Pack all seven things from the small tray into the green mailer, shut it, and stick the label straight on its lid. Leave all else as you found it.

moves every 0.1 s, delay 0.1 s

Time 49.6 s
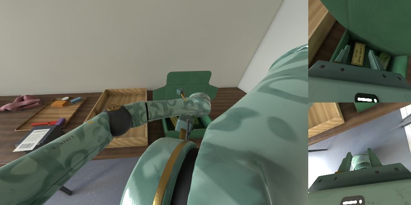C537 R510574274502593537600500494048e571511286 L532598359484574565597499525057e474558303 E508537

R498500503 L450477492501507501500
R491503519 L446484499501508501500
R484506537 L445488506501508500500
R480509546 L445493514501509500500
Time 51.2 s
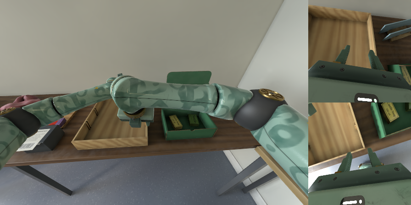C537 R489584324502593537600500494048e558539294 L467591384510568573599500486057e403558299 E508537

hold
B501502500
B502508502
B505516505
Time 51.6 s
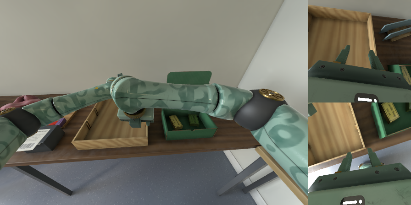C537 R489584324502593537600500494048e559539294 L467591383510568573599500486057e403558299 E508537

B508526508
B511535511
B513542513
B514549515
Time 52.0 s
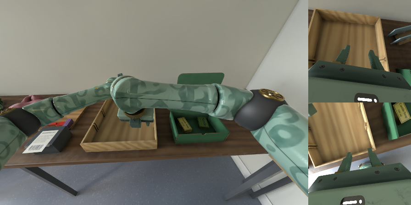C537 R489584324502593537600500494048e561539292 L467591383510568573599500486057e406558299 E508537

B516555516
B518561518
B519565520
B520568521
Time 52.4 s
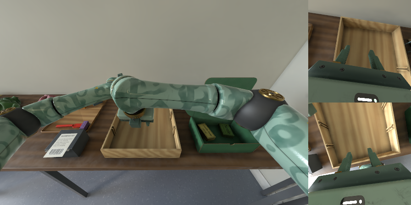C537 R489584324502593537600500494048e562539292 L467591383510568573599500486057e407558298 E508537

B520569521
B520570521
B520569521
B520567520
